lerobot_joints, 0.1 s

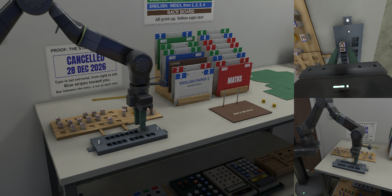R joints 32 59 58 0 63 -9, 569 -400 895, 0 0 -100, -40 -92 0, 31. Torso joints 481. Base. Camera -112 -1001 1343, 72 60 -36, 64 -77 0
{"j1.pos": 32.4, "j2.pos": 58.8, "j3.pos": 57.9, "j4.pos": 0.1, "j5.pos": 63.0, "j6.pos": -9.1, "grip.pos": 28, "t1.pos": 481.0, "forward.pos": 0.0, "left.pos": 0.0, "turn_left.pos": 0.0}

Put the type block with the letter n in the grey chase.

{"j1.pos": 30.8, "j2.pos": 57.7, "j3.pos": 57.1, "j4.pos": -0.4, "j5.pos": 64.9, "j6.pos": -16.3, "grip.pos": 28, "t1.pos": 481.0, "forward.pos": 0.0, "left.pos": 0.0, "turn_left.pos": 0.0}
